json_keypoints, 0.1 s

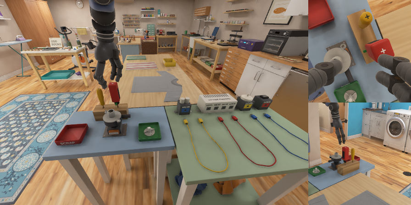R 689 176 267, 13 15 -98, 92 -40 7, 56, tips 0 -40 177, 15 39 178, -15 38 178. Base. Camera 144 -6 501, 83 -4 -56, -5 -100 0
{"arm": {"points": [673.2, 158.3, 384.6, 654.6, 190.7, 264.5, 723.8, 160.7, 269.5], "thumb": [0.0, -39.6, 176.8], "index": [15.2, 38.6, 178.2], "middle": [-15.2, 38.5, 178.2]}, "base": [0.0, 0.0, 0.000]}

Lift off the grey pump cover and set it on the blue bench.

{"arm": {"points": [646.7, 153.3, 372.9, 636.6, 195.1, 254.7, 701.0, 155.2, 259.4], "thumb": [0.0, -39.5, 176.9], "index": [15.2, 39.2, 178.1], "middle": [-15.2, 39.1, 178.1]}, "base": [0.0, -0.2, 0.000]}
